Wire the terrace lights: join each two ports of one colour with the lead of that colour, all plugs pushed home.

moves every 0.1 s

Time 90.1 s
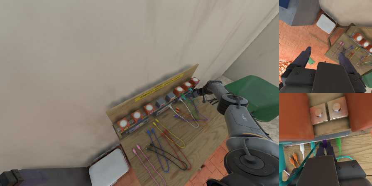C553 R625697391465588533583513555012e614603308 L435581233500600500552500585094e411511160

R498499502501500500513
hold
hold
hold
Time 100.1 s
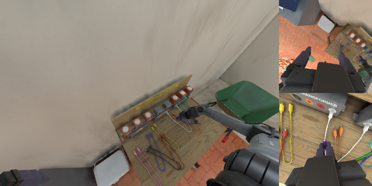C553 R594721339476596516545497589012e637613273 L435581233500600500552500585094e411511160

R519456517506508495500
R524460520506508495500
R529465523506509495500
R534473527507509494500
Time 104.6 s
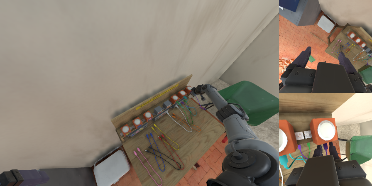C553 R643700404522584550573452548025e617613300 L435581233500600500552500585094e411511160

R501499499
R500493495
R497486490
R491480483499498501500
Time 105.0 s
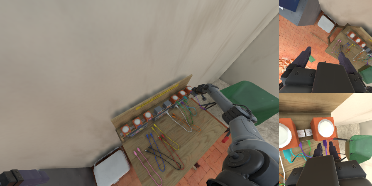C553 R642695401522584550573452549025e622612296 L435581233500600500552500585094e411511160

R482478476497496503500
R472485469496495505500
R464496465496494507500
R461502462495493508500
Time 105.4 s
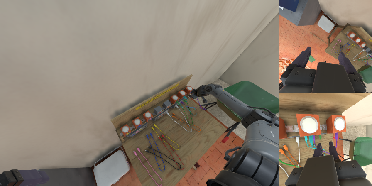C553 R629690387511588546572461557025e634603287 L435581233500600500552500585094e411511160

R461502462495493508500
R462501462495493507500
R462502461495493507500
R462502462495493508500
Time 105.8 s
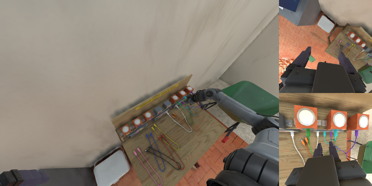C553 R612691370497591540569473567025e640603277 L435581233500600500552500585094e411511160

R463505463495493508500
R465515465495492509500
R469527469494491509500
R478538478494492509500
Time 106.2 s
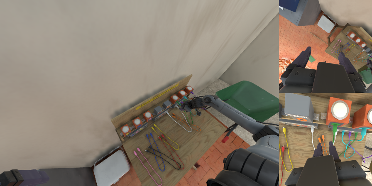C553 R597699356481593531563487577025e641608270 L435581233500600500552500585094e411511160

R486545488495493508500
R492546493496493507500
R495542495496494506500
R498531497497496504500
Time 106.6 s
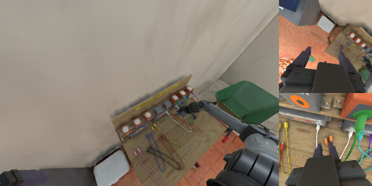C553 R594718353469592523556498583025e634617274 L435581233500600500552500585094e411511160

R499520498499497503500
R500510499
hold
hold
hold
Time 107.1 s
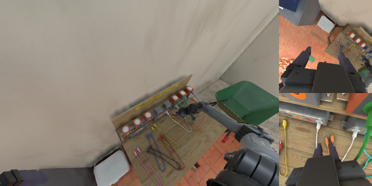C553 R594722353466592522554500584025e632620275 L435581233500600500552500585094e411511160

R499506500
R498513501499499500500
R498521501
R498527501500499500500
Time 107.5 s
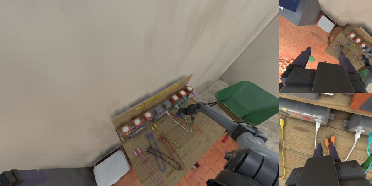C553 R593728353466592521553501585025e628623277 L435581233500600500552500585094e411511160

R498527500
R499523500
R501517501
R500512500
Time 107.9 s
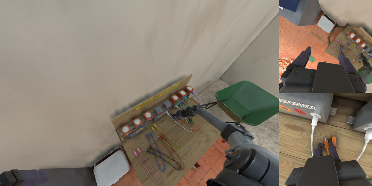C553 R593738353466592521553500585025e622628280 L435581233500600500552500585094e411511160

R500506499
R500502499
hold
R500500501500500500475
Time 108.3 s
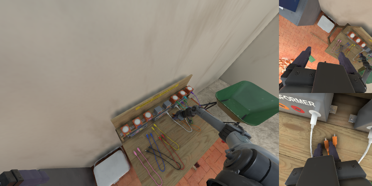C553 R593739353466592521553500585025e621629280 L435581233500600500552500585094e411511160

hold
R500500500
hold
hold
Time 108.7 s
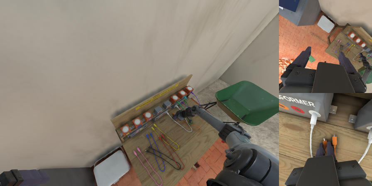C553 R593739353466592521553500585012e620629280 L435581233500600500552500585094e411511160

hold
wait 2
R500492500
R500481500
R498469499500502500500
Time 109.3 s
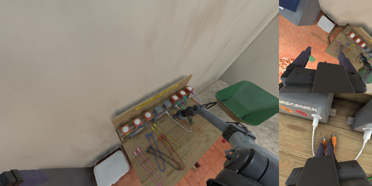C553 R593734353466592521553500585012e623627279 L435581233500600500552500585094e411511160

R493460496500505500500
R483458492500509500500
R474462488500513500500
R465476483500514500500
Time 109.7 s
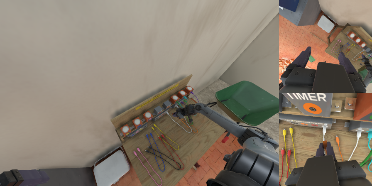C553 R584717349471592526566499575012e633620271 L435581233500600500552500585094e411511160

R458491479500514501500
R456504477500515501500
R459514479500514500500
R469523486500511500500
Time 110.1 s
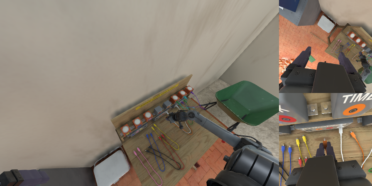C553 R566720340476592532580500560012e630629263 L435581233500600500552500585094e411511160

R479529493500507500500
R489526499500504500500
R495518502
R498510502
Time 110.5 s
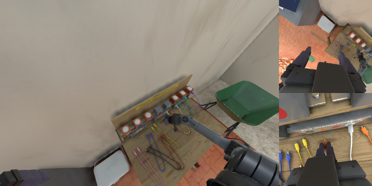C553 R562730339478592533583500555012e623636261 L435581233500600500552500585094e411511160

hold
hold
hold
R498499504
R495499508
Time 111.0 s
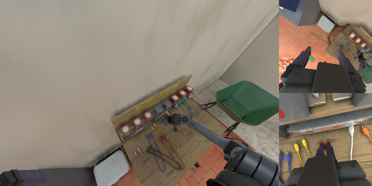C553 R561730340478592533583500555012e622637262 L435581233500600500552500585094e411511160

R493499510
R493500510
R494500509
R494499509
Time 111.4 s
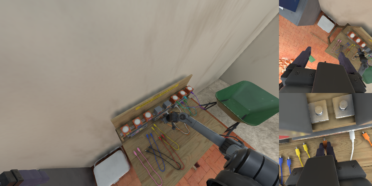C553 R558730344478592533583500555012e619638265 L435581233500600500552500585094e411511160

R495499509
R495499508
R493498511
R491497514
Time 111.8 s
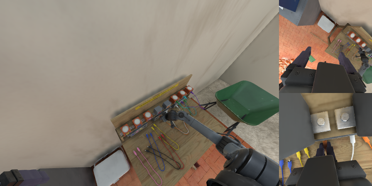C553 R557729346479592532583500556012e616639268 L435581233500600500552500585094e411511160

R491497515
R491496514
R492495514503501502500
R492496513
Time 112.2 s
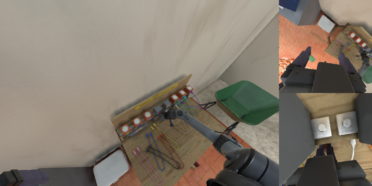C553 R556730348480593530583500555012e614640269 L435581233500600500552500585094e411511161

R495497509
R498498505
R499498502
R500499500
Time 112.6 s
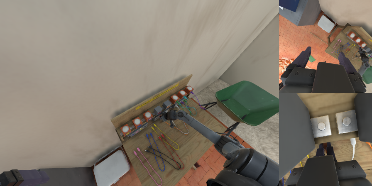C553 R556730347479592532584500555012e615639268 L435581233500600500552500585094e411511160

R500499500
hold
hold
R501499499501500500513
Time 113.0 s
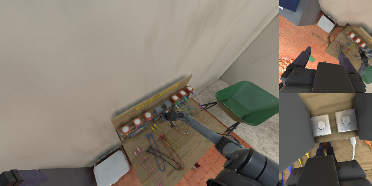C553 R556730347478592533584500555012e616639267 L435581233500600500552500585094e411511160

hold
hold
R501499499
R500500500
hold
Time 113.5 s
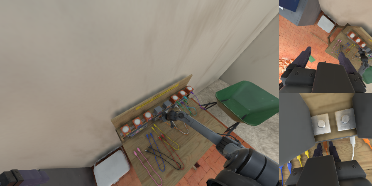C553 R556730347478592534584499555025e616639267 L435581233500600500552500585094e411511160

R501497499
R503491496
R510486496500500501512
R521485500
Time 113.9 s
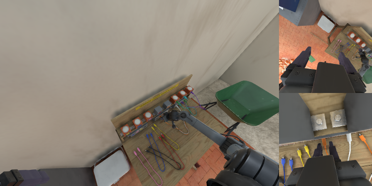C553 R560725346478591534584500555025e619637265 L435581233500600500552500585094e411511160

R532489507501501501500
R539495514502502501500
R542500518502502501500
R542501520503502502500
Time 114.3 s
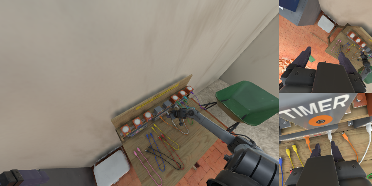C553 R577723352477590537585500553037e626632265 L435581233500600500552500585094e411511160

R540501519
R537501516502501501500
R530500514502501501500
R521501509
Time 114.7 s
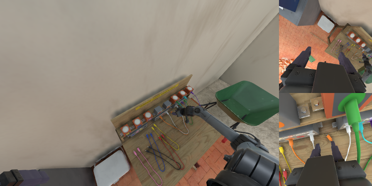C553 R592724359476589540586500551037e628628267 L435581233500600500552500585094e411511160

R511501505501501500500
hold
hold
hold
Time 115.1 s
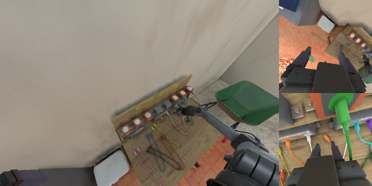C553 R593724360476588541586500551037e629628267 L435581233500600500552500585094e411511160

R497511510500497500500
R495523518500495500500
R494522517
R497518509
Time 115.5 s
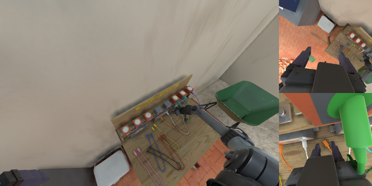C553 R592732366474588540584500555037e622631274 L435581233500600500552500585094e411511160

R499516503
R498514502
R499513501
R500512500
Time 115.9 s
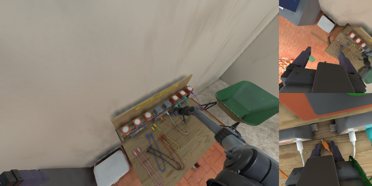C553 R591738366474588540584500555037e617634277 L435581233500600500552500585094e411511160

R500507500
R500502500
hold
R500500500500500500462
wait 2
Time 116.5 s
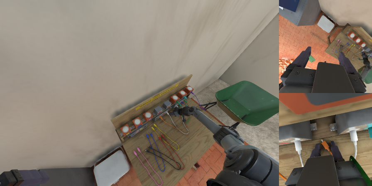C553 R591739366474588540584500555037e616635277 L435581233500600500552500585094e411511160

hold
hold
hold
hold
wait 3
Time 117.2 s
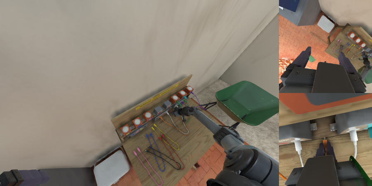C553 R591739366474588540584500555012e616635277 L435581233500600500552500585094e411511160

R501494494
R502486488
R502476481
R498467476
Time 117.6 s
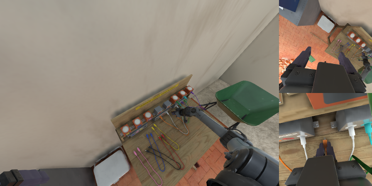C553 R592735363475588540584500554012e623632271 L435581233500600500552500585094e411511160

R492460476499499500500e531477479
R486456479
R483454482499500499500
R482456483498500499500
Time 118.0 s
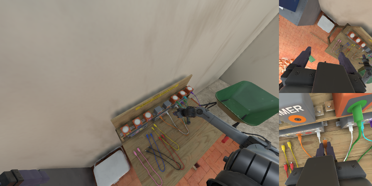C553 R588717353475589539584500555012e635623262 L435581233500600500552500585094e411511160

R481461490
R481467499
R484479506
R488489510
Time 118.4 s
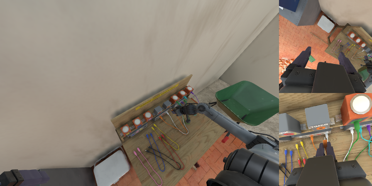C553 R579700350476589538584500555012e637619264 L435581233500600500552500585094e411511160

R493495507
hold
hold
hold
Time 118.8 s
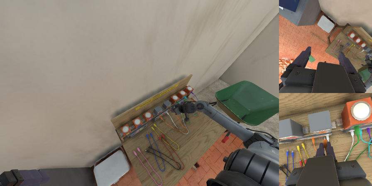C553 R577699352476589537583500555012e636619266 L435581233500600500552500585094e411511160

R497501504
R494501508
R493500509
R494499509
